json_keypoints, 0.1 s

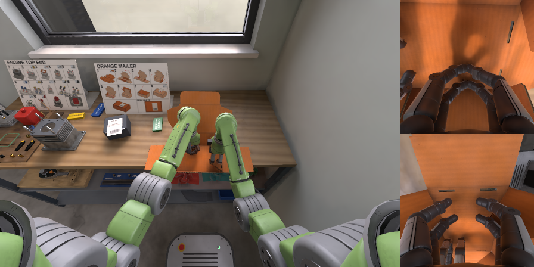R 500 -72 874, 3 11 -99, -100 3 -2, 44, tips 18 -36 146, 18 24 145, -18 24 145, -18 -27 146. L 540 47 866, 1 1 -100, 3 100 1, 0, tips 19 3 145, 18 -5 145, -18 -2 145, -18 7 146. Base. Head 0 52. Camera 105 0 1563, 62 0 -79, 0 -100 0
{"right": {"points": [497.1, -84.7, 993.0, 532.1, -72.9, 874.5, 468.5, -71.0, 873.0], "thumb": [18.3, -35.7, 146.3], "index": [18.4, 23.9, 144.5], "middle": [-18.4, 23.9, 144.9], "ring": [-18.4, -27.4, 146.0]}, "left": {"points": [538.4, 46.2, 986.2, 540.5, 56.8, 866.3, 539.9, 36.8, 866.2], "thumb": [18.8, 3.3, 145.0], "index": [18.4, -5.4, 145.1], "middle": [-18.4, -2.3, 145.4], "ring": [-18.4, 6.6, 145.5]}, "base": [0.0, 0.0, 0.000], "head": [-0.002, 0.906]}

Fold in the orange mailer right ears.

{"right": {"points": [498.2, -86.4, 992.4, 552.0, -75.3, 874.3, 450.7, -72.1, 871.9], "thumb": [18.3, -48.9, 146.4], "index": [18.4, 48.8, 146.3], "middle": [-18.4, 62.7, 144.4], "ring": [-18.4, -55.7, 145.5]}, "left": {"points": [536.7, 45.9, 975.7, 539.0, 56.4, 855.7, 538.5, 36.4, 855.6], "thumb": [18.0, -28.2, 121.3], "index": [18.4, 38.6, 108.3], "middle": [-18.4, 40.6, 107.6], "ring": [-18.4, -36.4, 109.6]}, "base": [0.1, 0.0, 0.000]}
